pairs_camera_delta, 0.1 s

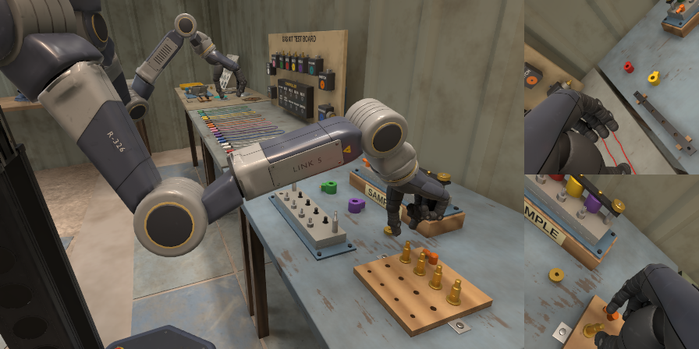R 263 94 576, 4 91 41, 91 -21 36, 13, tips 15 27 125, 15 66 125, 6 43 74, -10 41 66, -22 39 60. L -105 -267 1036, 5 91 41, -99 11 -12, 39, tips 15 -20 124, 21 -75 125, 4 -74 125, -12 -75 122, -27 -77 109. Base. Camera 425, -5 -91 -41

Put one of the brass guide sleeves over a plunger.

R: position x=+8 y=+13 z=-1 rotation rx=-0.4 ry=+1.3 rz=+0.0 thumb thumb_x=+0 thumb_y=+0 thumb_z=+0 index index_x=+0 index_y=+0 index_z=+0 middle middle_x=+0 middle_y=+1 middle_z=+0 ring ring_x=+0 ring_y=+0 ring_z=-1 little little_x=+0 little_y=+0 little_z=+0 | L: position x=+0 y=+0 z=+0 thumb thumb_x=+0 thumb_y=+0 thumb_z=+0 index index_x=+0 index_y=+0 index_z=+0 middle middle_x=+0 middle_y=+0 middle_z=+0 little little_x=+0 little_y=+0 little_z=+0 | base forward=+0 left=+0 turn_left=+0.0
